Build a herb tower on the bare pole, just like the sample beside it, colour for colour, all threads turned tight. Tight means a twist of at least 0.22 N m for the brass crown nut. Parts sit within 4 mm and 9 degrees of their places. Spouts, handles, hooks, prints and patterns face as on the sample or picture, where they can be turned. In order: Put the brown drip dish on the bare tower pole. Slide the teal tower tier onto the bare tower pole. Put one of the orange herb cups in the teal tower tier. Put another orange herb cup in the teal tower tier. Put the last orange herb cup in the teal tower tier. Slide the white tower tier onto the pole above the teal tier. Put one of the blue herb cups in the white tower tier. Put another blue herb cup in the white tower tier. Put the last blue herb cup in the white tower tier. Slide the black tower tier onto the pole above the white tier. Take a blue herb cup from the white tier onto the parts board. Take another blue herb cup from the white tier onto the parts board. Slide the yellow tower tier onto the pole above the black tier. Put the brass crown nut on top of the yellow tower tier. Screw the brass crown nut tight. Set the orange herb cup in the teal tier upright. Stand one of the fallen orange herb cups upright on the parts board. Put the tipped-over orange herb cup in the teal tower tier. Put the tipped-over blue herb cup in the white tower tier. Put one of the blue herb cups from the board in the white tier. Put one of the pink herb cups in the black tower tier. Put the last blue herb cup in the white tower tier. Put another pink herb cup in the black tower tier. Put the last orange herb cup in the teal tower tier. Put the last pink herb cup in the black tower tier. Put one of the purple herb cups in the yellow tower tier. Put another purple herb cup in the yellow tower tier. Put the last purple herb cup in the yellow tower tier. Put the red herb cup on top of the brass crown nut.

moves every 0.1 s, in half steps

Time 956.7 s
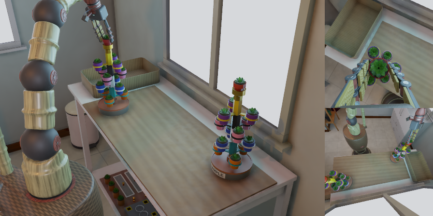C530 R424640674516594529587500450047e401578549

R500500496
hold
hold
hold
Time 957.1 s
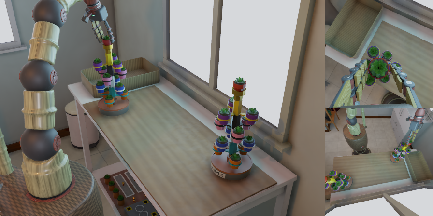C530 R424640674516594529587500450059e401578549

hold
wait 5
R500494496
hold
hold
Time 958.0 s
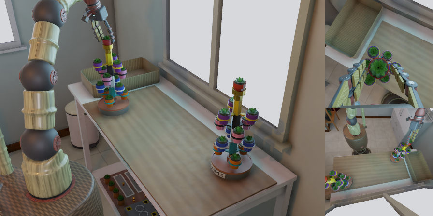C530 R424640674516594529587500450062e401578549

hold
R499484494
R497468490
R494442483
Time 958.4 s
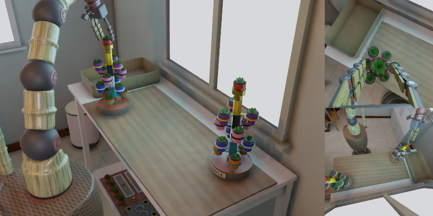C530 R424637673516594529587500450062e400577548

R491426473498500501500
R489420454495500503500
R487428437491500504523
R488442421489500505500
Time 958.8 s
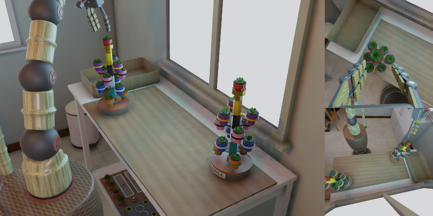C530 R421622664515596526587500450062e400574544

R490456416490500507500
R492474430492500506500
R495488453495500503500
R497498477
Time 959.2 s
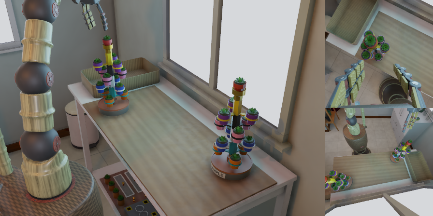C530 R420617652512597522587500451075e399569535

R498500492
hold
hold
hold
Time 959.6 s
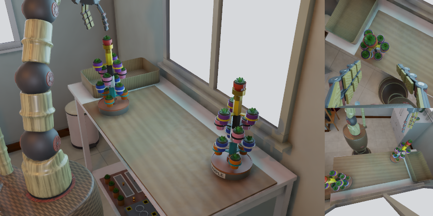C530 R420617652512597521587500450085e399569534

hold
hold
hold
hold
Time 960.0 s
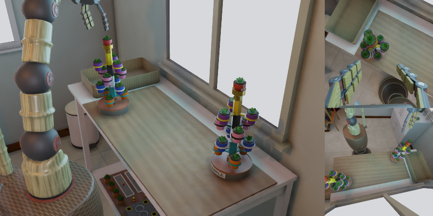C530 R420617652512597521587500450085e399569534

hold
hold
hold
hold
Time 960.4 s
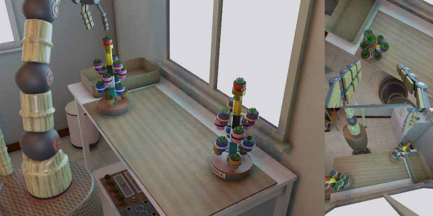C530 R420617652512597521587500450085e399569534

done
